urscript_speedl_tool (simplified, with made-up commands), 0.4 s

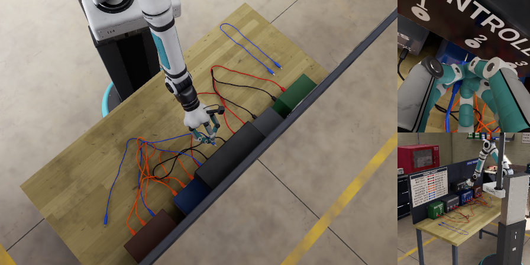R 81 1082 325, 44 71 -55, -88 22 -42, 2, tips 0 -8 143, 9 -3 144, 4 5 143, -4 12 145, -11 -8 145. Base. Camera 1351, 4 95 31, 100 -4 0

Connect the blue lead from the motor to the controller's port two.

speedl(in_tool([0.021, -0.009, 0.025, -0.01, 0.00, 0.02]), a=5)
rq_move(237)
set_thumb([0.000, 0.000, 0.000])
set_index([0.000, 0.000, 0.000])
set_middle([0.000, 0.000, 0.000])
set_ring([0.000, 0.000, 0.000])
set_little([0.000, 0.000, 0.000])
set_base([0.000, 0.000, 0.000])
